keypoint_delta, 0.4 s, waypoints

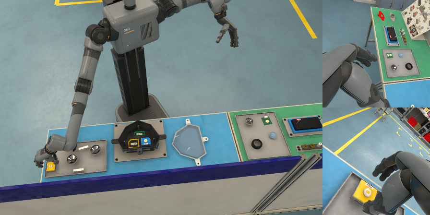R -644 1396 599, 0 100 0, -99 0 -12, 58, tips 17 9 124, 27 83 125, 6 84 125, -13 40 66. L 333 1034 1129, -16 66 -73, -90 -41 -17, 96, tips 17 13 122, 29 -106 123, 6 -107 125, -18 -107 121. Base. Camera 2322, -2 82 57, 100 2 0

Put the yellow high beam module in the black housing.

R499538501496502498496499497t500500500i500500500m500500500r500500500 L501500500 B500500500
